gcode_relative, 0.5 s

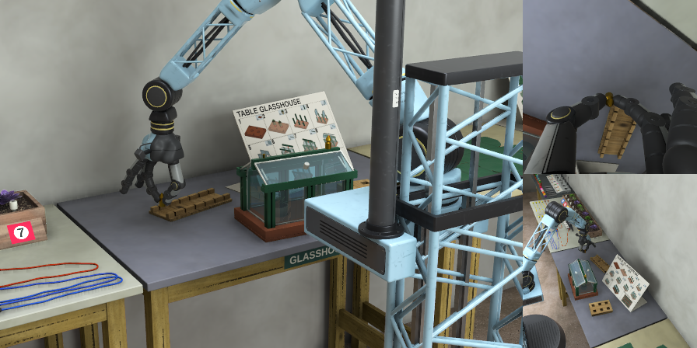R 644 373 95, 6 3 -100, 89 44 6, 8, tips 0 -17 175, 30 106 171, 0 14 177, -30 106 171. Base. Camera -1212 1128 792, 83 -47 -31, -50 -87 -1

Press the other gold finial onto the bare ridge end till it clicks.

G91 G1 X-38.8 Y-70.8 Z74.6 A-0.3 B0.1 C-8.8 S0.0
M100 (index) 0.0 -4.0 2.4
M100 (ring) 0.0 -4.0 2.4
